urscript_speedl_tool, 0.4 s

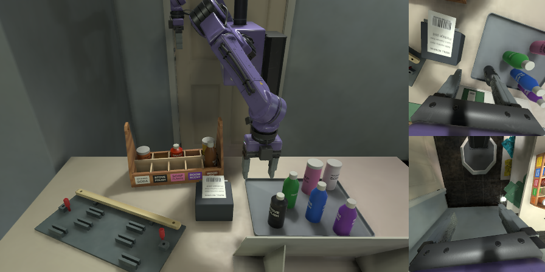R -130 219 1340, 0 100 0, 13 0 -99, 94. L 155 462 600, -1 100 3, 100 1 7, 67. Base. Camera 640, 0 49 87, 100 1 0

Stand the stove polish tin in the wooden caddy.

speedl(in_tool([0.000, 0.000, 0.000, 0.00, 0.00, 0.00]), a=5) # right
rq_move(0) # right
speedl(in_tool([-0.062, 0.101, 0.041, -0.01, -0.04, 0.02]), a=5) # left
rq_move(72) # left
set_base([0.000, 0.000, 0.000])
